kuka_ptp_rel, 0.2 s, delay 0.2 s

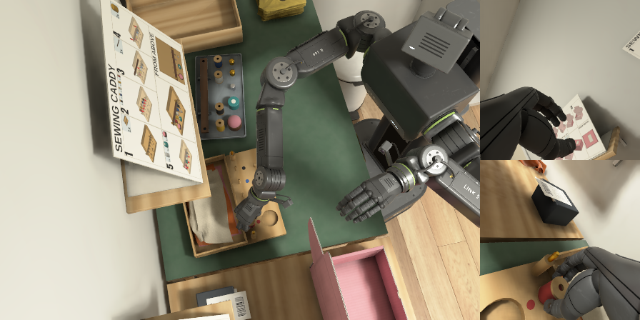R joints 95 4 -108 66 -110 53 -122, 637 71 52, 0 0 -100, 96 28 0, 26, tips 13 19 105, 20 58 105, 5 57 105, -9 36 47, -18 35 43. L joints 147 66 -101 127 47 -68 72, 492 242 490, 84 4 -54, -54 -3 -84, 26, tips 13 -20 104, 18 -59 105, 4 -59 105, -11 -60 102, -23 -61 92. Torso joints 613. Base. Camera 776 379 1458, -14 -33 -93, -87 49 -4

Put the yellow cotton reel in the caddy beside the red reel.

R: GRIP(39.9)
R: SET_ring({ring_x 0.1, ring_y -0.9, ring_z 3.0})
R: SET_little({little_x 0.3, little_y -1.1, little_z 0.9})
L: GRIP(25.9)
